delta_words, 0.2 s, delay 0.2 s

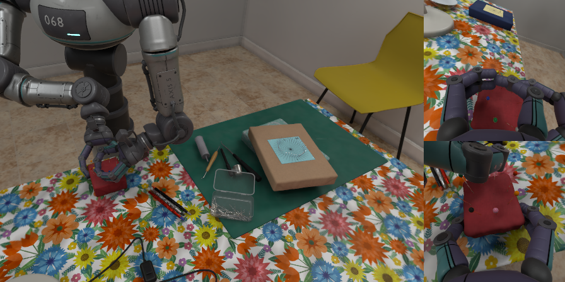R -191 453 427, 28 57 -77, -94 -1 -35, 58, tips 0 -37 96, 8 32 97, -8 33 97. L -189 411 382, -82 37 -44, -54 -20 82, 0, tips 0 5 84, 8 -3 85, -8 -3 84. Camera 471, 5 64 76, 100 -7 0

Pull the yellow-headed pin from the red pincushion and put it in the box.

R right 0 close 15t500505500i500496500m500495500 L up 9 near 2 open 1t500498499i500502499m500501500
